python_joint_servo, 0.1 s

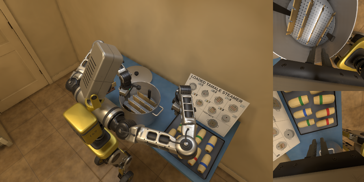R joints 134 72 -122 112 -74 95 -52, 375 -340 254, 0 0 -100, -100 0 0, 14. L joints 112 15 -97 122 107 -78 28, 276 0 210, 0 0 -100, -97 -25 0, 20. Torso joints 472. Base. Camera -181 -513 1109, 47 43 -77, 66 -75 -2
right.servo_j([2.335, 1.253, -2.124, 1.963, -1.297, 1.653, -0.914])
right.gripper.move(0.014)
left.servo_j([1.950, 0.262, -1.697, 2.121, 1.872, -1.361, 0.486])
left.gripper.move(0.020)
torso.move(0.472)
base.move(0.000, 0.000, 0.000)

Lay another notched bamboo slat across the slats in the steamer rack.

left.servo_j([1.982, 0.433, -1.697, 2.203, 1.910, -1.398, 0.555])
